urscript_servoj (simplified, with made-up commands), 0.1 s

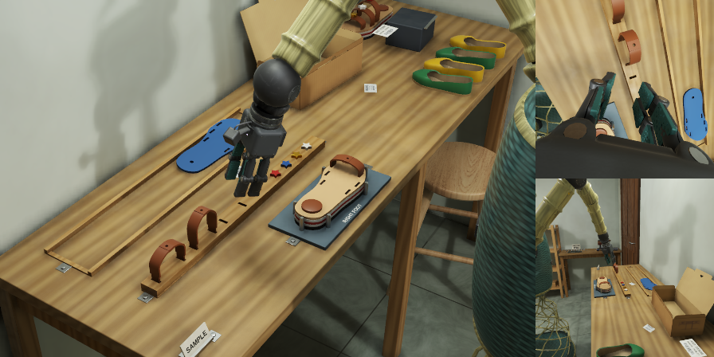R joints 142 12 38 118 -66 -35 29, 660 19 147, 27 9 -96, 74 -66 14, 41. Torso joints 557. Base. Camera 41 1175 1080, 36 -73 -58, -90 -44 0
servoj([2.4750, 0.2046, 0.6614, 2.0655, -1.1465, -0.6051, 0.5023])
rq_move(162)
set_torso([0.557])
set_base([0.000, 0.000, 0.0000])

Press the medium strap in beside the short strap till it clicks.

servoj([2.3547, 0.1858, 0.7842, 1.9171, -1.0594, -0.7700, 0.2233])
set_base([0.000, 0.000, 0.0003])
